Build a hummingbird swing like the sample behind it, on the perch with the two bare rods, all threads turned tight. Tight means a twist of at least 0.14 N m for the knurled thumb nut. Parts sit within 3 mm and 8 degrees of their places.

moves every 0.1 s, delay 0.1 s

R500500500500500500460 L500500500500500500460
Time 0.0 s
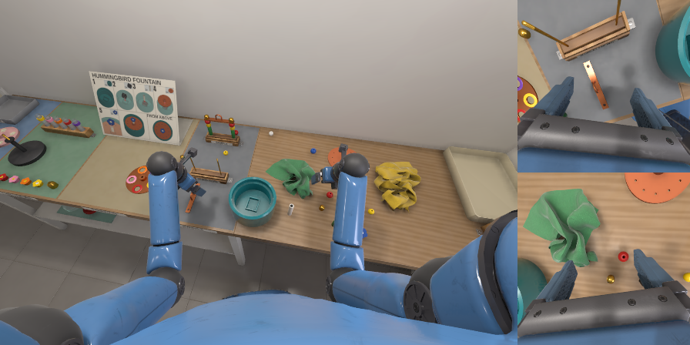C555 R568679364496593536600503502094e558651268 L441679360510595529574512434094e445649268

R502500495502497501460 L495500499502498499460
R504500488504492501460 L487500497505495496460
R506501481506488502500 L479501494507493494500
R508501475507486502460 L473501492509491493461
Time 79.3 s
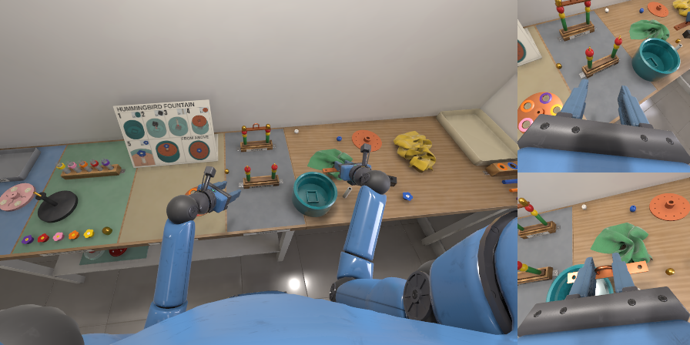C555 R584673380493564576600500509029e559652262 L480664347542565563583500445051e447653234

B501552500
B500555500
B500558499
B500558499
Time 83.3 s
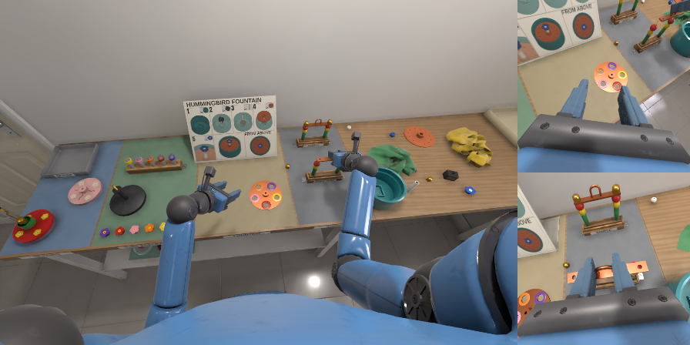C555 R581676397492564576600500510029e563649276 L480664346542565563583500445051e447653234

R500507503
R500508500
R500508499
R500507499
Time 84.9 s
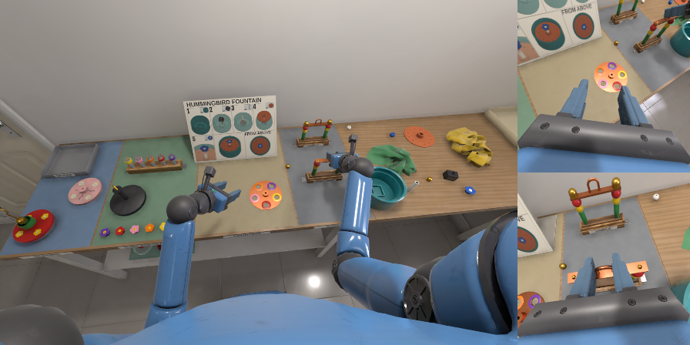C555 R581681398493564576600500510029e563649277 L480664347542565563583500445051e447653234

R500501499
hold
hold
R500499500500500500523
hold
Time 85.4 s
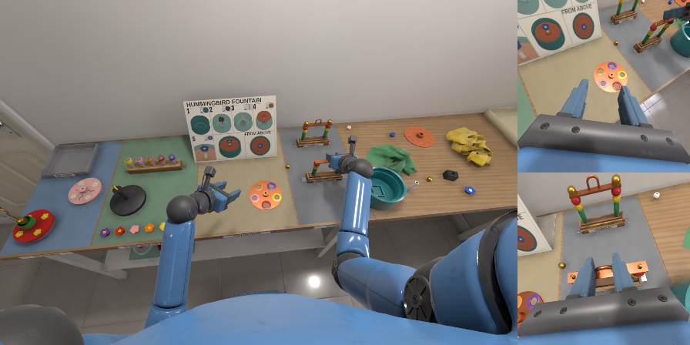C555 R581682398493564576600500510029e563649277 L480664347542565563583500445051e447653234

hold
R500500500
hold
hold
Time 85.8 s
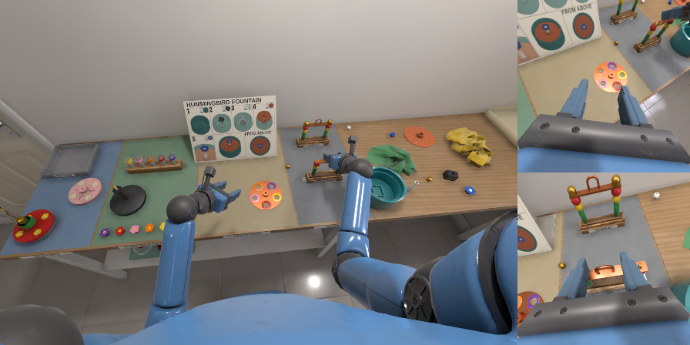C555 R581682398493564576600500510052e563649277 L480664347542565563583500445051e447653234

R500498500
R500492500
R500484500500500500492
R498474499500499500500
R495469499500498500500
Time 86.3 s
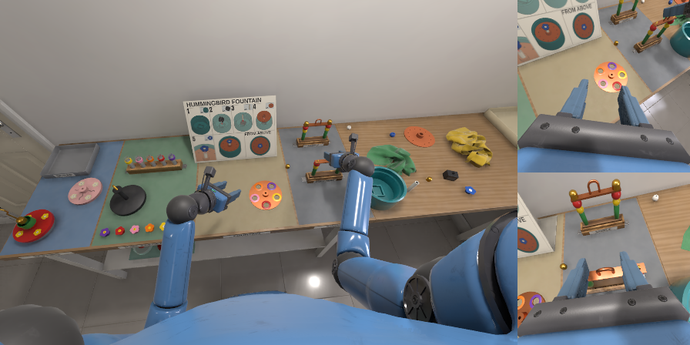C555 R581677398492564576600500510052e563649277 L480664347542565563583500445051e447653234

R485471500500496500500
R476477500500493500500
R477484500500493500500
R484489500500496500500
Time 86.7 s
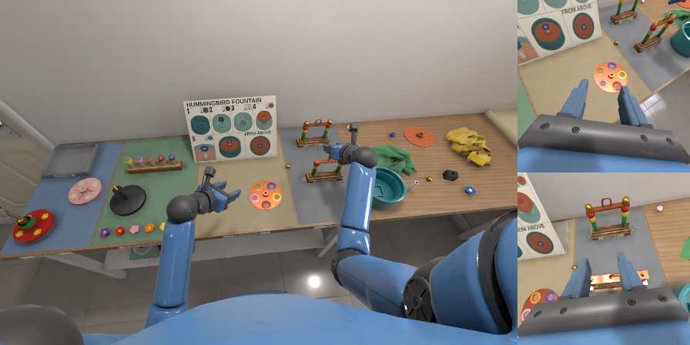C555 R574666398487564575598500517044e562649279 L480664347542565563583500445051e447653234

R491495500500498500500
R497498500
hold
hold
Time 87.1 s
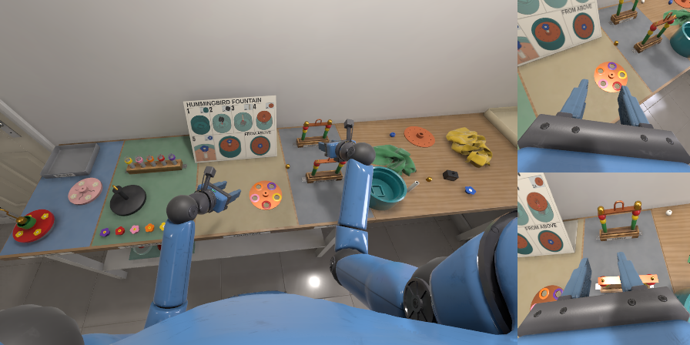C555 R570664398485564575598500520044e562649279 L480664347542565563583500445051e447653234

B501498499
B502493498
B504484495
B507475492
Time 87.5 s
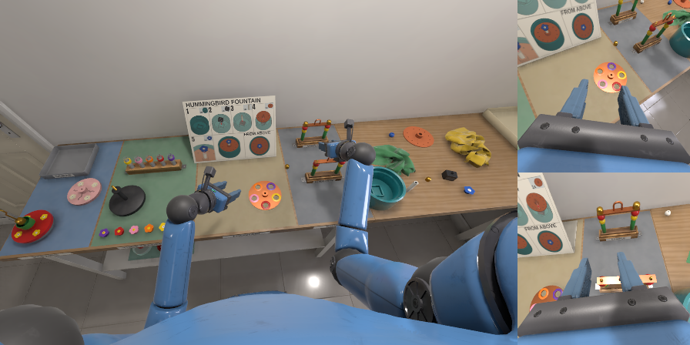C555 R571663398485564575598499520044e564649280 L480664347542565564583500445051e450653235

B510468490
B511461488
B513454485
B514448483
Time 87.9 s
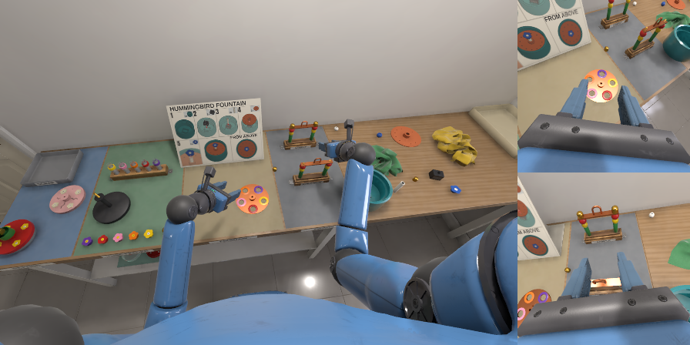C555 R571664398485564575598500520044e565649280 L480664347542565563583500445051e451653236

B515444482
B516441481
B518437480
B518435479
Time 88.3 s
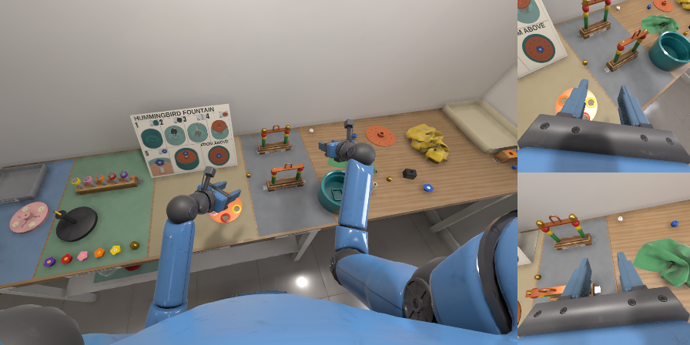C555 R571664398485564575598500520044e566649280 L480664347542565563583500445051e452653237

B518434479
B518434479
B518435479
B517438479
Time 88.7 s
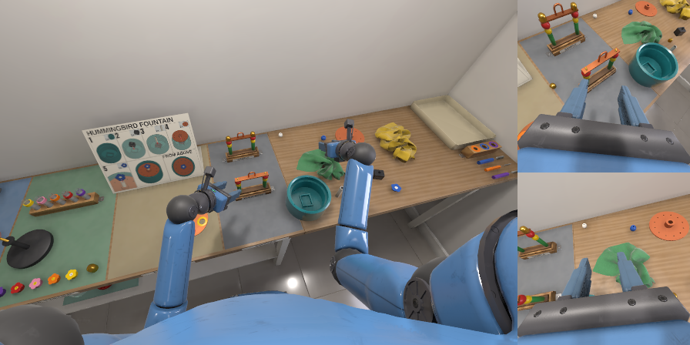C555 R570664398485564575598500520044e565649280 L480664346542565563583500445051e451653236

B516441481
B515445482
B514450484
B512456486
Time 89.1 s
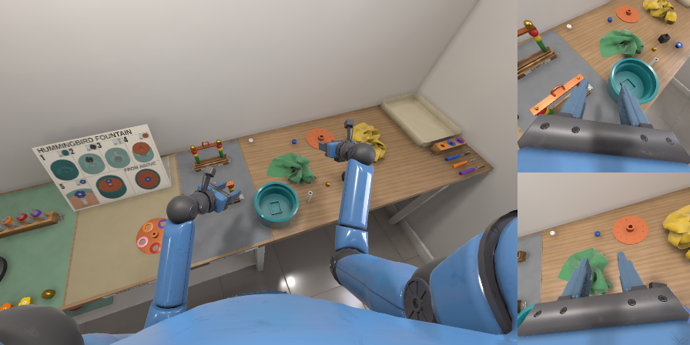C555 R570664398485564575598500520044e564649280 L479664346542565563583500445051e449653235

B511462488
B509470490
B506478492
B504485495
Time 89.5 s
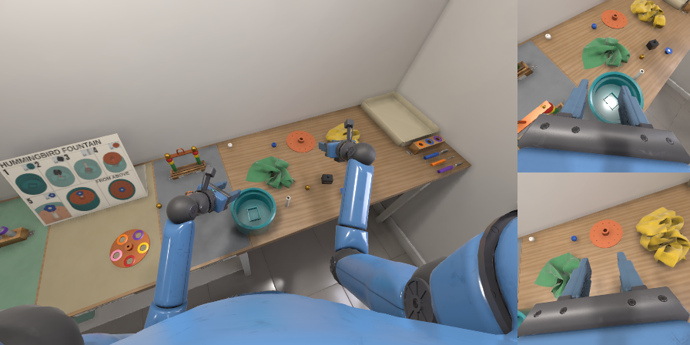C555 R570664398485564575598500520044e561649279 L479664346542565563583500445051e447653234

hold
hold
hold
hold
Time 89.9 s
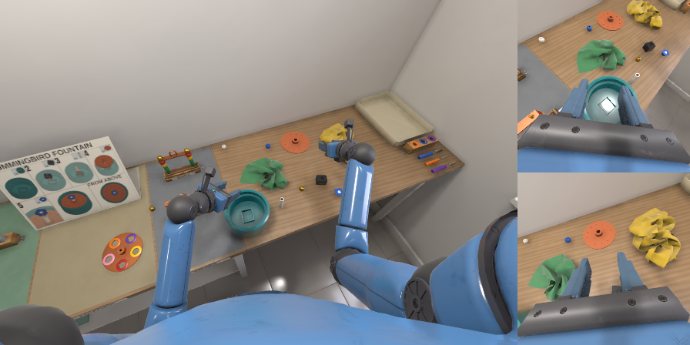C555 R570664398485564575598500520044e561649279 L480664347542565563583500445051e447653234

hold
hold
R498510497494498498500 L493498504497498501494 B500500500
R493519492489496496500 L480495508495496502500
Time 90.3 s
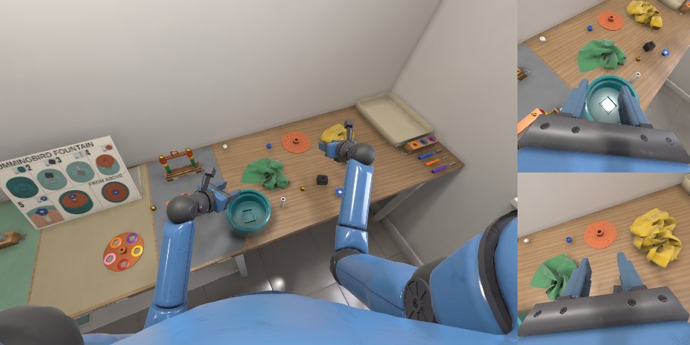C555 R570664398485565574598500520044e561648280 L479664347542565563584500445051e447653236

R488525490486495495500 L467493511492493503500
R485529488484495494500 L458493513489491504500
R486529487483494494500 L453494515488490505500
R488528488484494494500 L452496514488490505500
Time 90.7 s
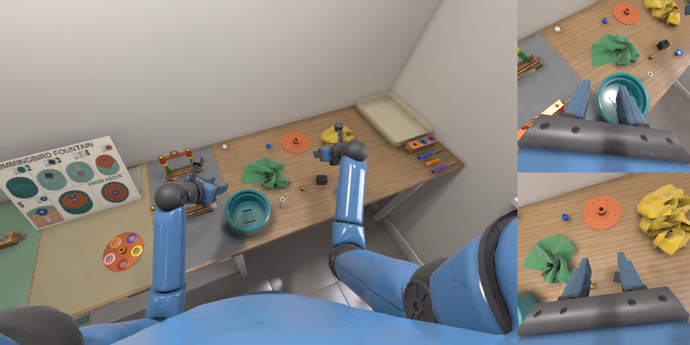C555 R565676393486581557596497528044e561647284 L464661352532575558589497455045e448653249

R490528488484495494500 L451500512487490505500
R489528487483494494500 L450505509487490504500
R488527486483494494500 L450510507487490504500
R488526487484494494500 L450515505487491504500
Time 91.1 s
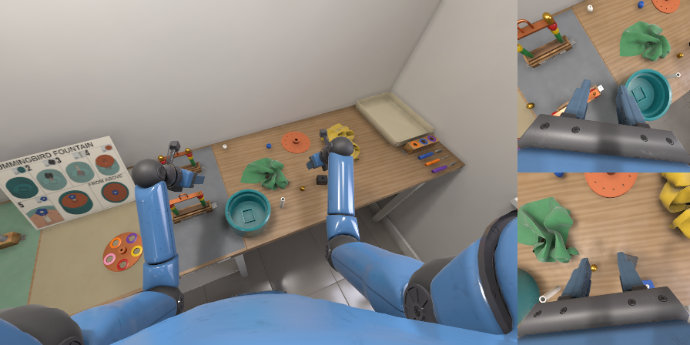C555 R560689387490594533593497538044e558645290 L442662357519587546595496470045e443650263

R488527487484495494500 L452520503488491504500
R488527487484495494500 L454524502489491503500
R490523488485495495500 L457527500489491503500
R493518491488496496500 L459529499489492503500
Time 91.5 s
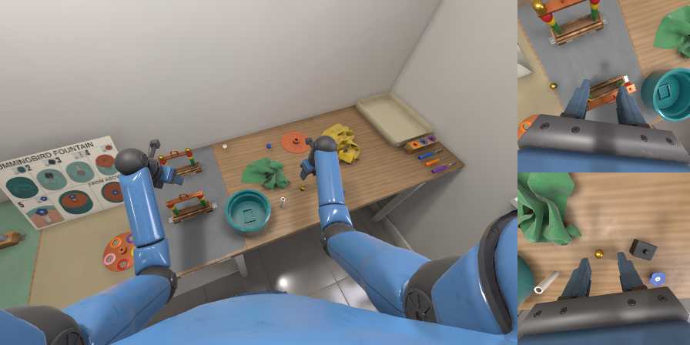C555 R555701381497600509589499546044e556641297 L421671358509595531599495484045e438647271

R497510494493498498500 L461532498490492503500
R499502498498499499500 L462533496491492502500
L463534495491493502500
L465535495492494502500
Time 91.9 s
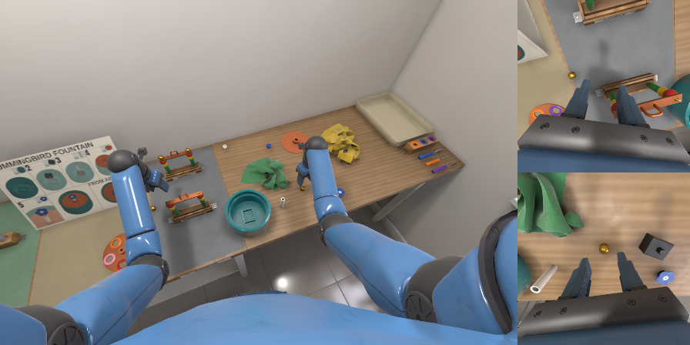C555 R554704379500600500587500549044e555639300 L403686357504599516600497496045e432644276

L467534495492494502500
R500500500 L469532494491493502500
L475526495493494501500
L483518496495496501500
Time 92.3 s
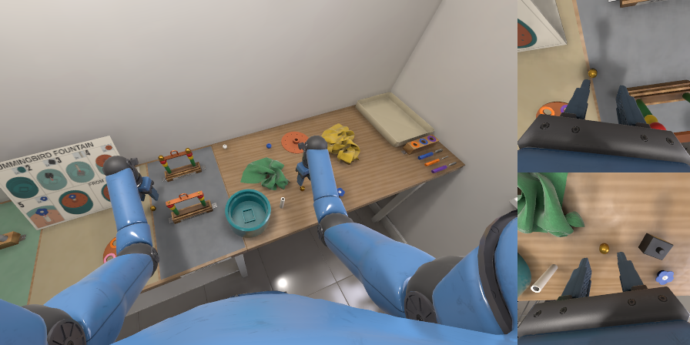C555 R554704380500600500587500549044e555639300 L389701355501600503600499506045e425639283

L492509498
hold
L500499499
hold
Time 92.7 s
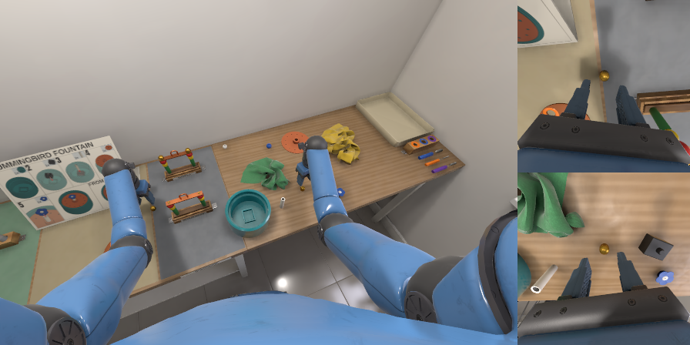C555 R554704380500600500587500549044e555639300 L386704354500600500600500509045e424638284

R500501500 L500501500
R500508500 L501508500
R500516500 L501516500
R501522499 L501522501
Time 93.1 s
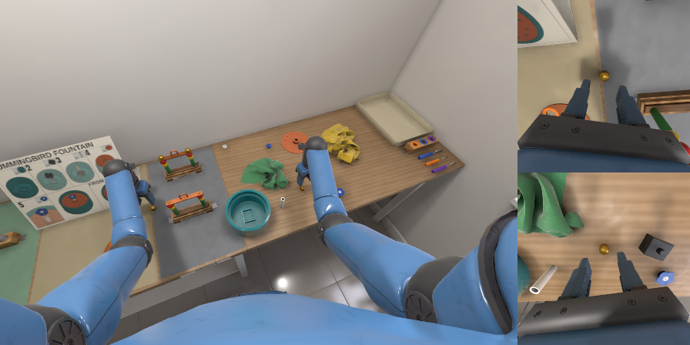C555 R554707380500600500587500549044e555639300 L386707354500600500600500509045e424638285

R501524499 L501523501
R500520499 L501520500
R500516499 L500516500
R500514499 L500513500
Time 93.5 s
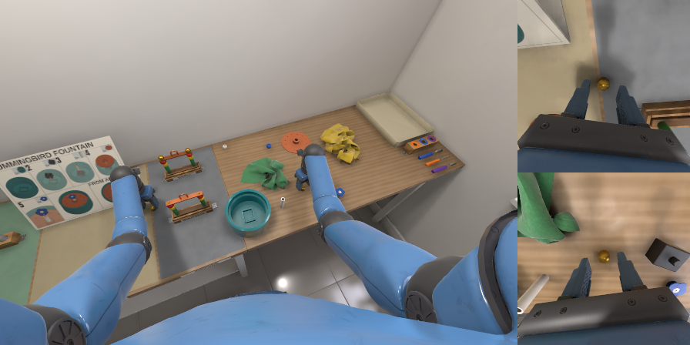C555 R554716379500600500587500549044e555638302 L386716354500600500600500509045e423636287

R500512499 L500511499
R500506500 L500507500
L500502500
hold
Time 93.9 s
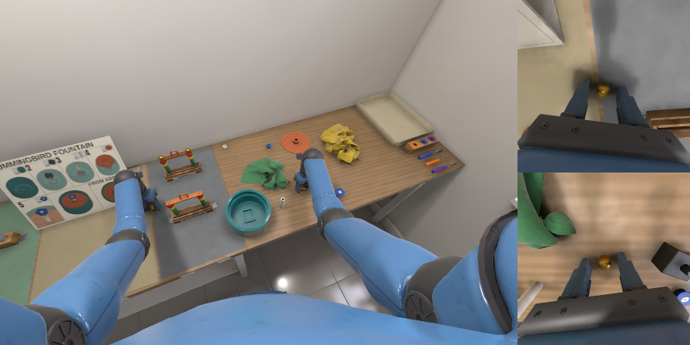C555 R554721379500600500587500549044e555637303 L386721354500600500600500509045e422635288

R500500499500500500460 L500499499500500500460
R500500499500500500460 L500499500500500500460
R500499500500500500460 L500500500500500500460
hold
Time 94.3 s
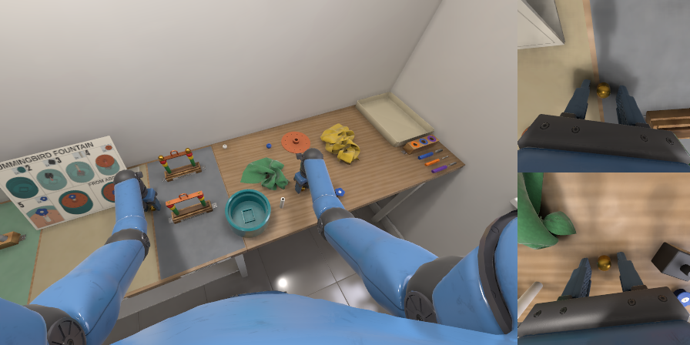C555 R554721379500600500587500549041e555637303 L386720354500600500600500509034e422635288

R500500500500500500460 L500500500500500500467
hold
hold
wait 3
R500489500 L500489500
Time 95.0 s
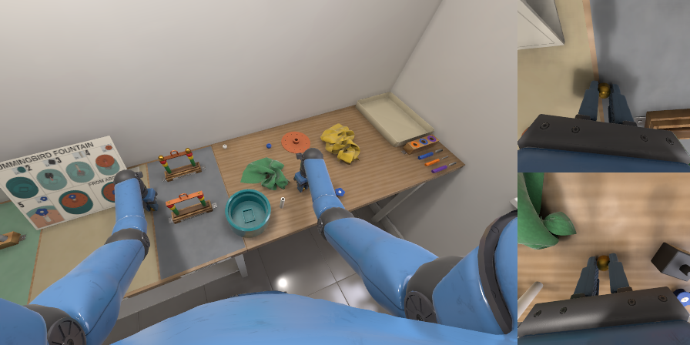C555 R554721379500600500587500549021e555637303 L386721354500600500600500509021e422635288

R500477500 L500477500
R500465501 L501467500
R497459500500499500500 L503461501500501500500
R485460503500494500500 L508460509500506500500
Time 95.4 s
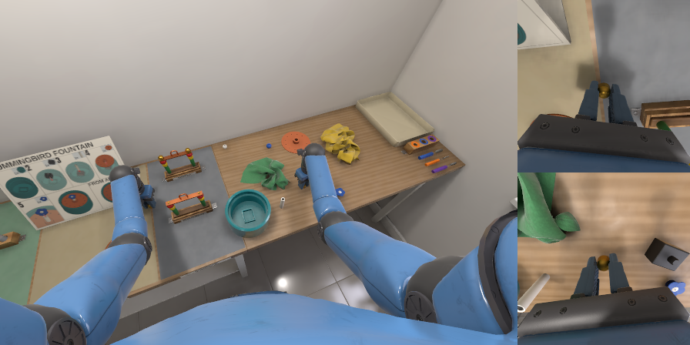C555 R554709379500600500587500549021e555639300 L387710354500600500600500509021e424638284

R472464507499489500500 L514463517500511500500
R463467511499486500500 L519467524499515500500
R459469512500485501500 L522469528499517500500
R460470511500485501500 L523470529500517500500
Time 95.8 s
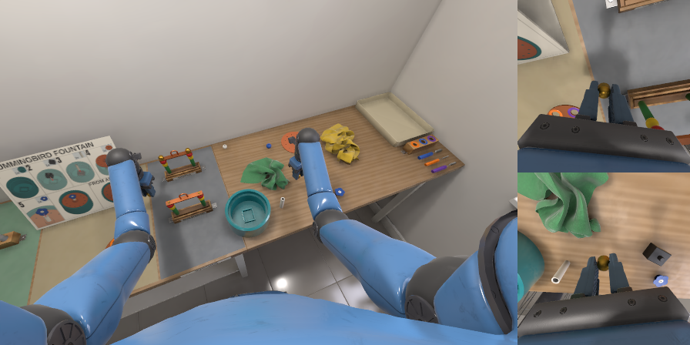C555 R541693383500600500578500563021e549636304 L393694363499600500600501490021e427635291

R463472509500487500500 L521472526500515499500
R471478507500490500500 L517477520500512499500
R480485504500492500500 L512484513501509500500
R490492502 L506491506501505500500
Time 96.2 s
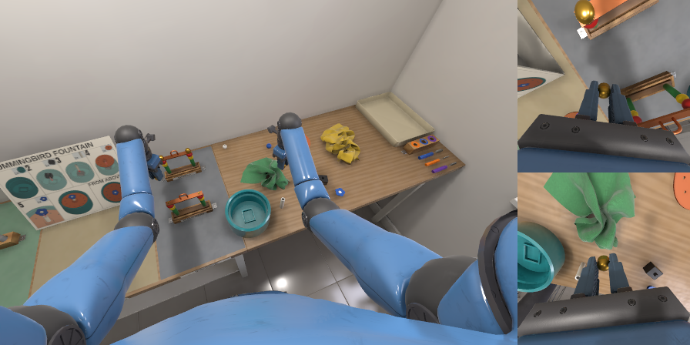C555 R526683386500600500565500576021e543632309 L402683373500600500595500469021e428630298

R497497501500499501500 L502497502
hold
hold
hold
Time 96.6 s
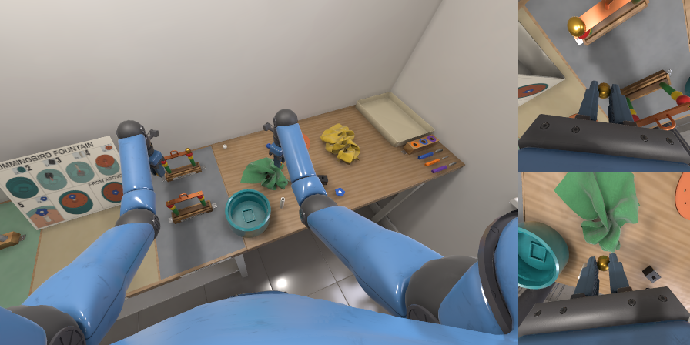C555 R524681387499600500563501578021e542631310 L403681374500600500594500467021e428629298

hold
B498501505
B490503518
R500499498 B481506535
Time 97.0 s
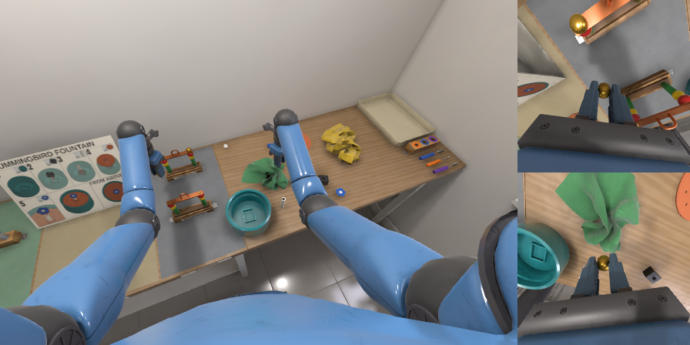C555 R524682386499600499563501578021e541631308 L402682373500600500594500467021e428629297

B472509550
R497495494501500499500 B468510558
B467510559
B472509552
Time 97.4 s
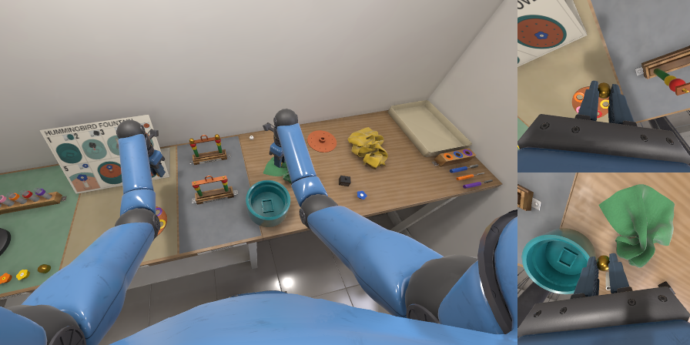C555 R525681387500600500563500578021e544631310 L403682374500600500594500467021e430629299

B479506539
B489503522
hold
hold
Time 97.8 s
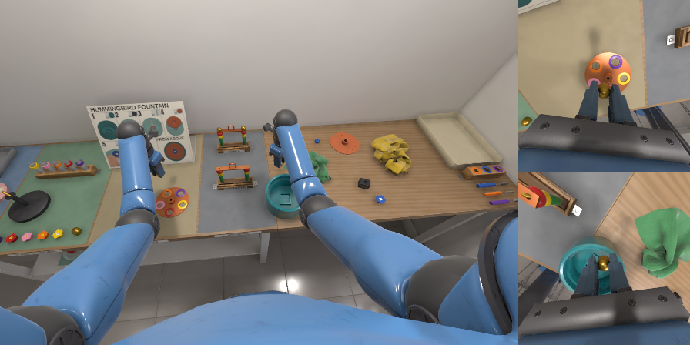C555 R525681388500600500563500578021e543631311 L403681375500600501594500467021e429630300

hold
hold
hold
hold
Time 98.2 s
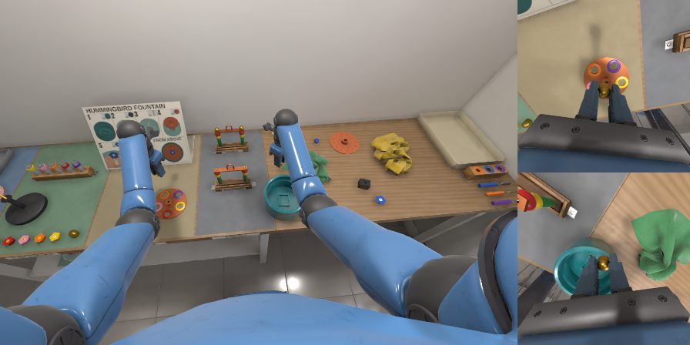C555 R525682387499600500563501578021e542631309 L403682374500600500594500467021e428629298

hold
hold
hold
hold
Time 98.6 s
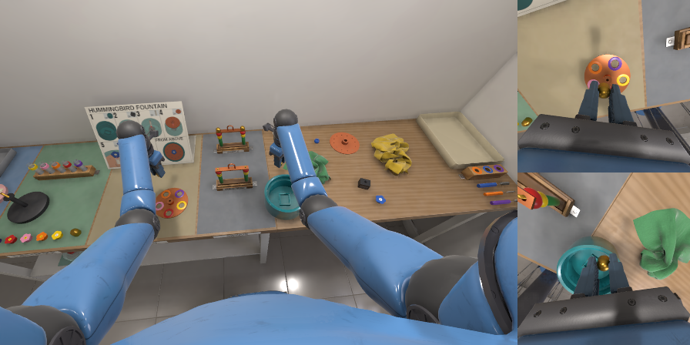C555 R525681387500600500563500578021e542631310 L403681374500600500594500467021e428629298

R490497499500498500500
R477494495500496500500
R464491493500494500500
R456489493500493500500
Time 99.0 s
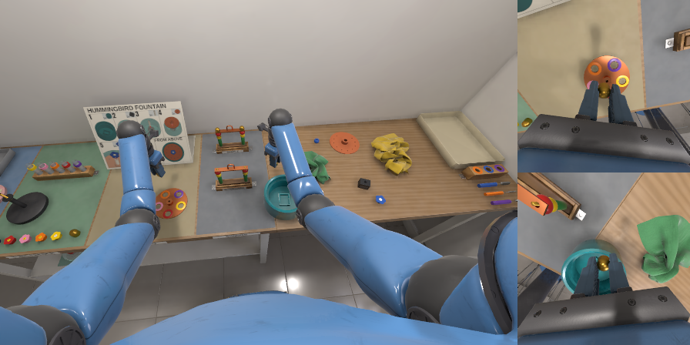C555 R515680386499600500559500581021e538630310 L403681374500600500594500467021e428629298

R453489493500492500500
R455491493500492500500
R465492495500494500500
R476494496500496500500
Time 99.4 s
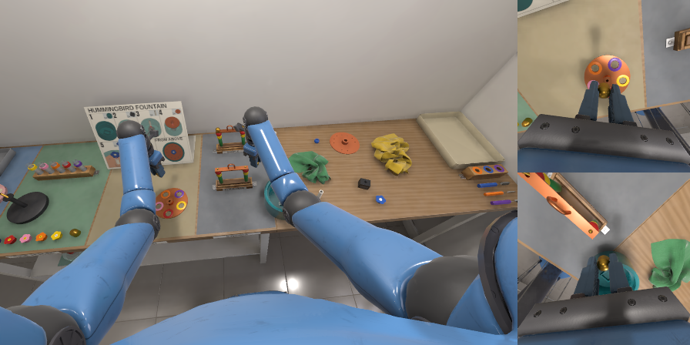C555 R497676383500600500549500587021e529626310 L403682374500600500594500467021e429629298

R488496498
hold
hold
hold
